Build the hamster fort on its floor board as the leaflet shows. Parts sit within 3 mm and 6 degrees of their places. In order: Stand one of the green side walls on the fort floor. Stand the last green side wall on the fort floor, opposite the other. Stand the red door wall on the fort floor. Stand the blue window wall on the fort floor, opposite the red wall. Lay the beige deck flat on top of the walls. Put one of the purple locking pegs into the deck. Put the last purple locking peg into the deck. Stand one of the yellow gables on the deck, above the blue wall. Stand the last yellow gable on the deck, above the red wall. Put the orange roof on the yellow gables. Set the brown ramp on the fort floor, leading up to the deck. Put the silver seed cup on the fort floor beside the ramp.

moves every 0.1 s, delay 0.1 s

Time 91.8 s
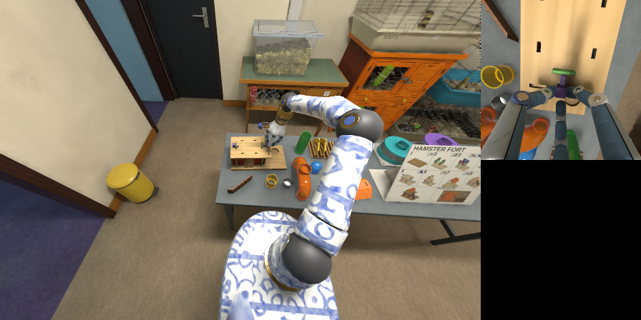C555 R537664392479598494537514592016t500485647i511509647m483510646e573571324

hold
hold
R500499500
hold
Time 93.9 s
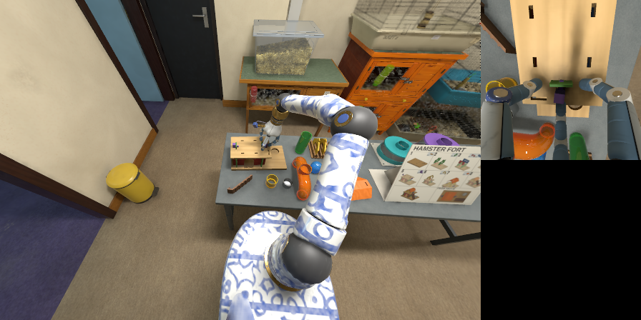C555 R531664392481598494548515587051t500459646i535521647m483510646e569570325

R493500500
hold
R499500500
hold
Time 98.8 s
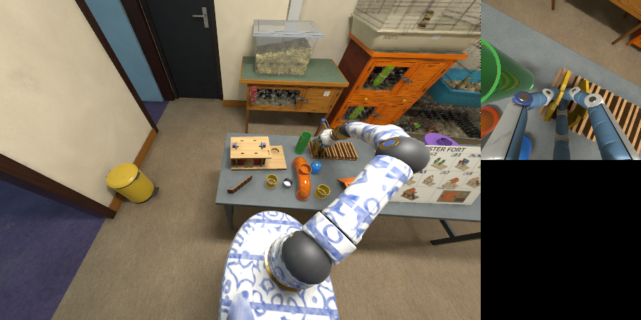C555 R611675407491587548599514493000t500488645i506505645m497504645e598579309

R499456499
R500451500
R499444500i466480466e492477489
R495441500499497500500e491478490
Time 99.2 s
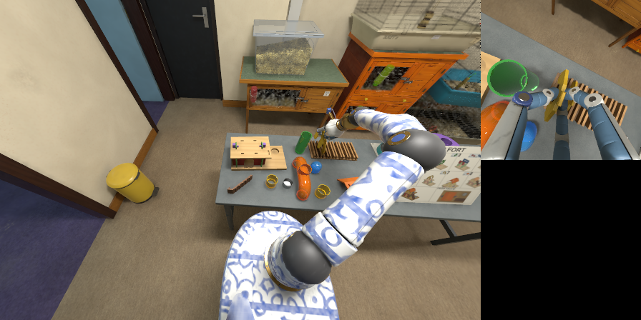C555 R611654407491587548599514493000t500489645i506504645m497505645e594568305

R480446500498490498500e487480494
R464456500496483497500e484483499
R449473500495477496500e485488503
R441489500495472495500e487494508
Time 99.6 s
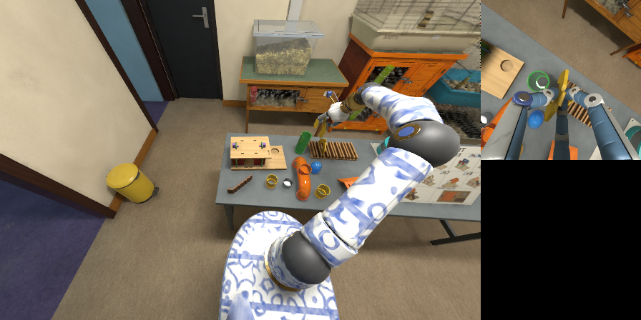C555 R597636407485590541598510515000t500489645i506504645m497505645e588561303

R438499500496470496500
R437500500496470497500
R437500499497470498500
R436500499498469499500
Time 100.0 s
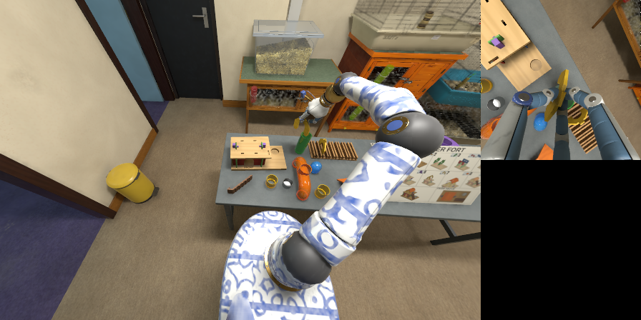C555 R570635406475593528583506555000t500489645i506504645m497505645e583561308

R437500499499469500500e491510517
R438500500500470501500
R438500500500470503500
R437500499501470504500
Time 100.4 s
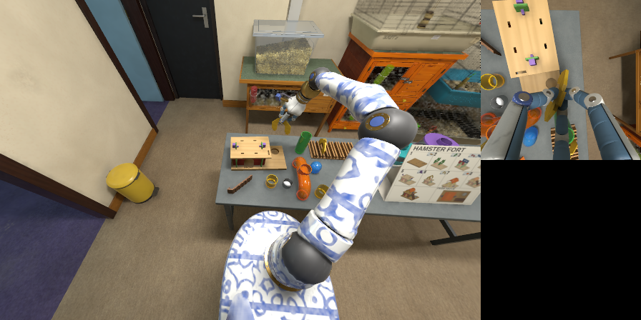C555 R543635405464592514551507586000t500489645i506504645m497505645e578565317

R437501499502471505500
R438502499503471506500e484521524
R444508499504474506500e485522523
R453517500503478505500e485523520
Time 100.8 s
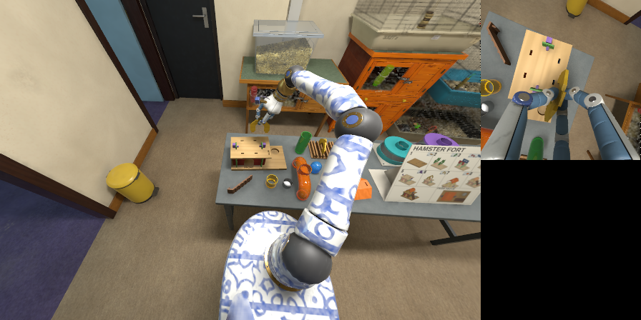C555 R517636404455589500511505599000t500489645i506504645m497505645e571573326

R472526500502487504500e493521515
R490530500
R501520499
hold
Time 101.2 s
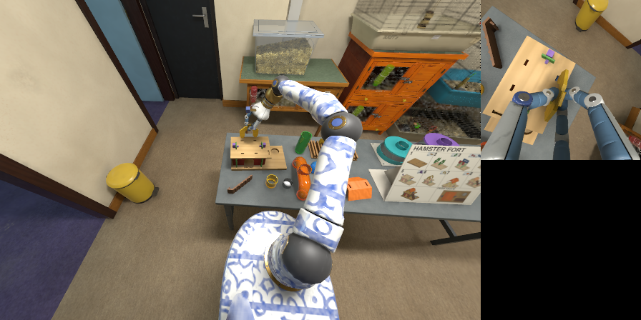C555 R510647404452587496499504600000t500489645i506504645m497505645e569579331

R500500500
hold
hold
R501502499499503500500
R501505498498505501500
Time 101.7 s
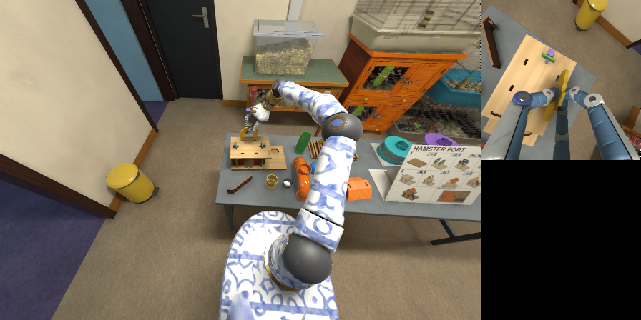C555 R510647404452587497501504600000t500489645i506504645m497505645e569579330

R501505498498504501500
R501505499
R500506500
R500509500
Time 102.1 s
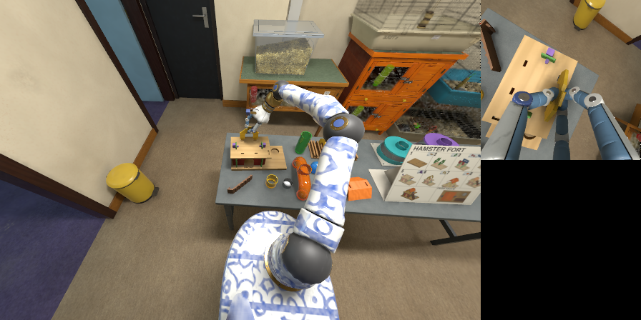C555 R510650403451587497504506600000t500489645i506504645m497505645e570580330

R500510500
R500510500
R500506500
hold
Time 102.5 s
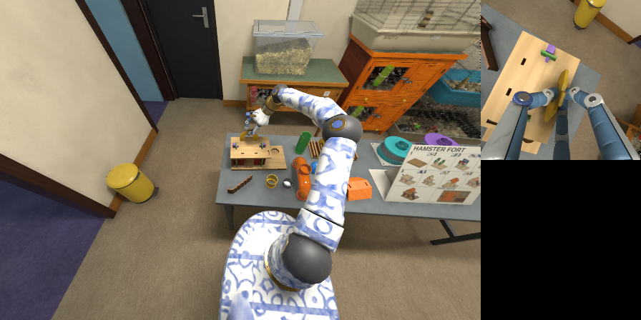C555 R510654403451587497504506600000t500489645i506504645m497505645e571581331

hold
Rt500512492i480488484m517487485
Rt500488498i509504500m490503500
Rt500490497
Rt500489496i510506501m490504500
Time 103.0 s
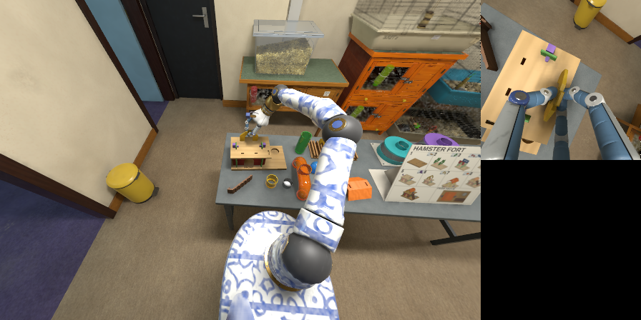C555 R510654403451587497504506600010t500481643i510505644m492505644e571581331

Rt500491500i512508502m488506502
Rt500496503i510506501m488507502
Rt500500505i507504501
Rm495503501
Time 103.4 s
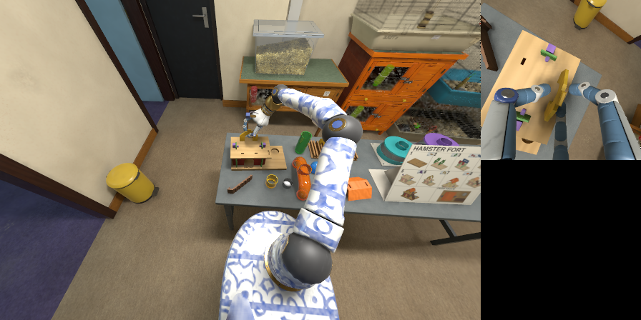C555 R510653403451587497504506600034t500474645i522512646m479512646e571581331

hold
hold
hold
hold
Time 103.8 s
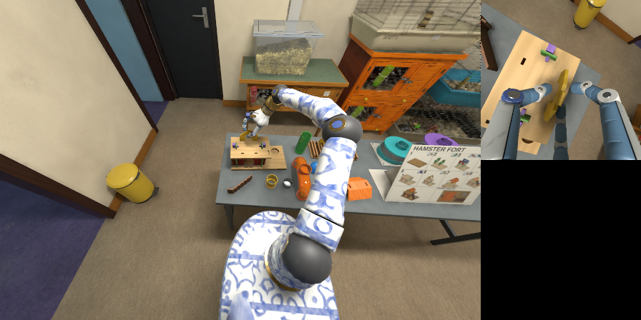C555 R510653403451587497504506600035t500476646i523513646m477513647e571581331

hold
hold
R505485500t500498500
R512472500500501500500
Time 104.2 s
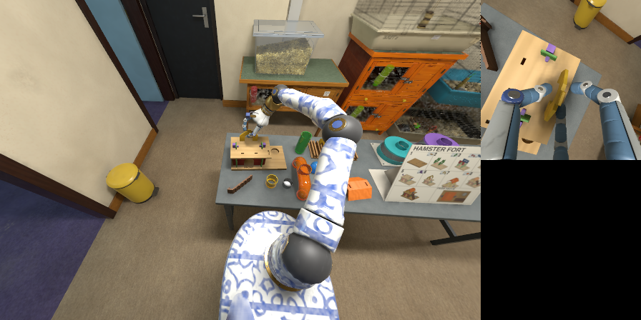C555 R511651403451587497504506600035t500475646i523513646m477513647e571580330

R524472499499506498500t500499500
R536481498498513496500e513483485
R548490498497519494500e517482480
R555496497497522493500e516481479
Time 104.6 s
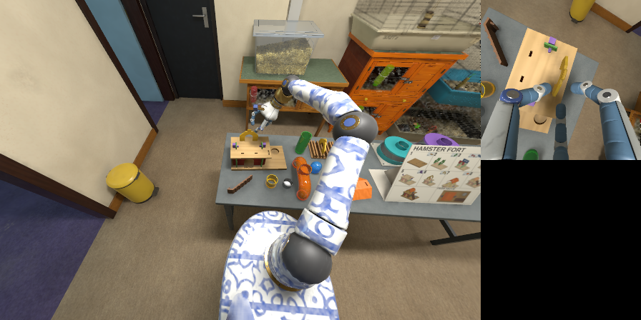C555 R525643403456590503521507597036t500474646i523513646m477513647e576573324

R557499497498524493500e514481478
R558500497498524493500e512482478
R558500496499524494500e511484479
R557500496500525495500
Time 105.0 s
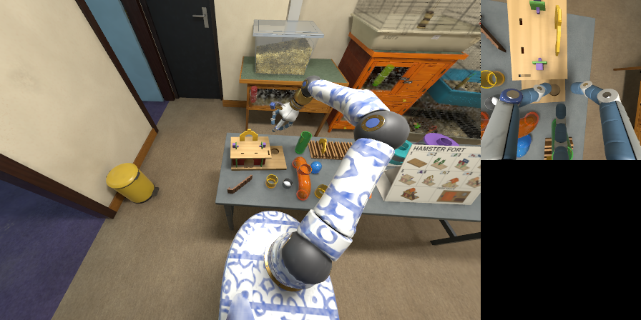C555 R550643403467593514555506584036t500474646i523513646m477513647e581565314

R558501496501525496500
R557502497501525496500
R557505497502525497500
R556507496503525498500
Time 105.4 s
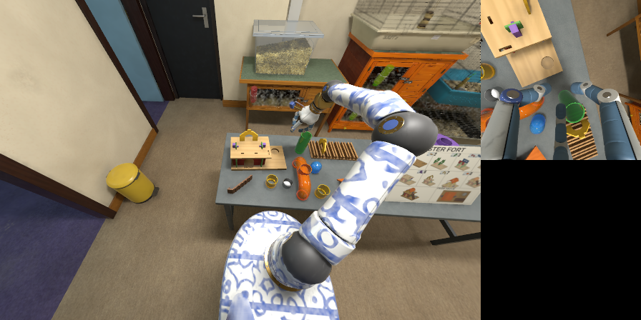C555 R575644402479594526582502558036t500474646i523513646m477513647e584561307

R556509496504525498500e510498487
R556511497505525499500
R556514497506525500500
R555516497507524500500
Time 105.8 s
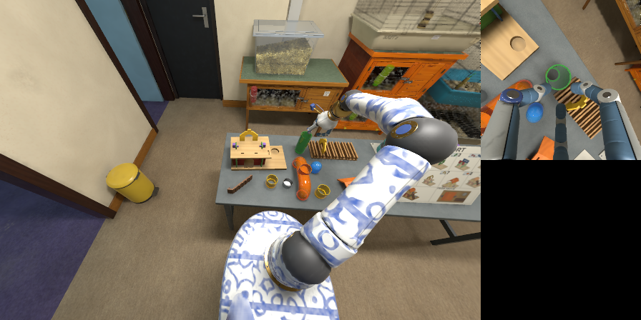C555 R599649401492592537597499524036t500474646i523513646m477513647e589561303

R553518498507523501500
R548521500507521501500
R532524503505514501500
R516525506503507500500
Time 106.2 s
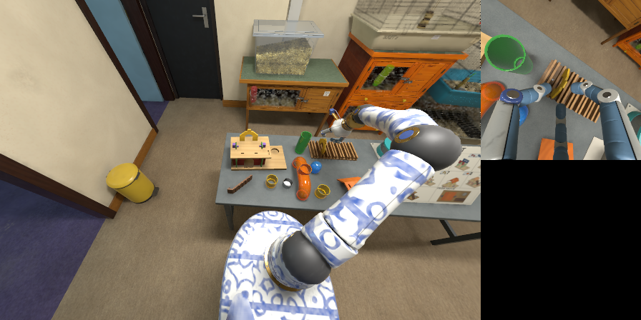C555 R619658401502589546600500495036t500474646i523513646m477513647e593566303

R505517505
hold
hold
hold
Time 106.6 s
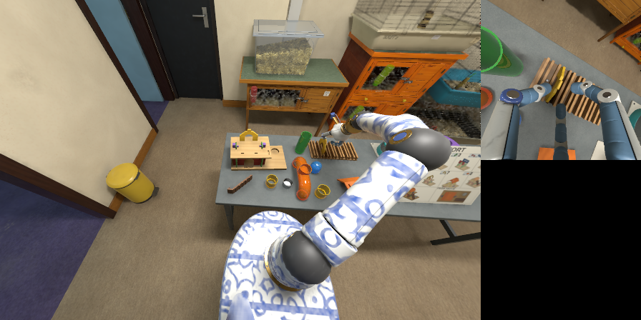C555 R621662402503588547600500493036t500474646i523513646m477513647e594568305

R501510503500500501500t500502500i498499500m502499500
R501521507500500502500t500505500i496498500m504497500
R501526509500500502500i496498500
R501526508t500505500i496498500m504497500
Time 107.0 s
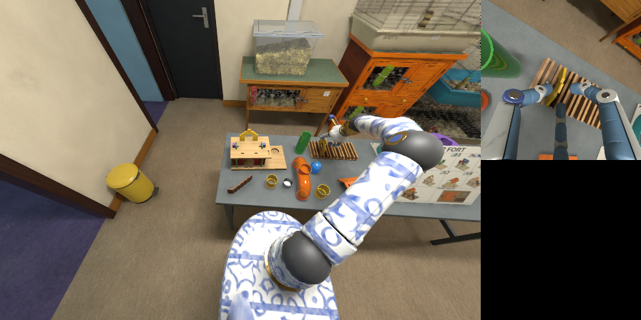C555 R621669405501588547600502493029t500478646i520512647m480511647e596574308

R500522507t500505500i496498500m505498500
R500517505i496498500m505498500
R500509503t500505500i496498500m505498500e504508502
R500502501t500505500i496497500m505497500
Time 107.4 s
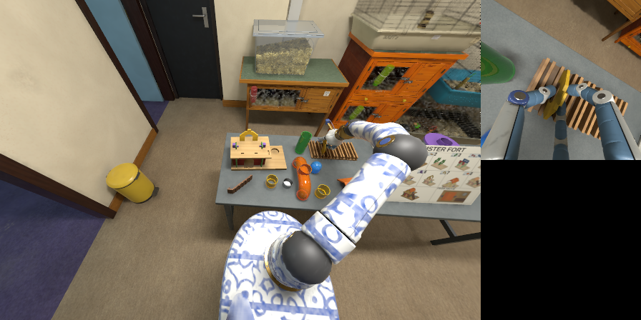C555 R621677407501588547600502493019t500483646i516509647m485509647e598580311

Ri496497500m505497500
Rt500505500i496497500m505497500
Rt500503500i495498500m505497500
Rt500499500i495497500m505496500
